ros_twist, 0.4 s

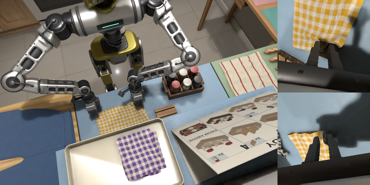R 352 -211 847, 42 0 -91, -91 0 -42, 19. L 370 28 847, 42 -8 -90, -91 -4 -42, 19. Base. Camera 713 -22 1849, -38 7 -92, 28 96 -4

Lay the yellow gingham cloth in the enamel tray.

right_twist: {linear: {x: -0.016, y: -0.001, z: 0.008}, angular: {x: 0.00, y: -0.02, z: 0.01}}
right_gripper: {position: 0.037}
left_twist: {linear: {x: -0.008, y: 0.001, z: 0.009}, angular: {x: 0.00, y: 0.00, z: 0.00}}
left_gripper: {position: 0.040}
cmd_vel: {linear: {x: 0.000, y: 0.000}, angular: {z: 0.000}}
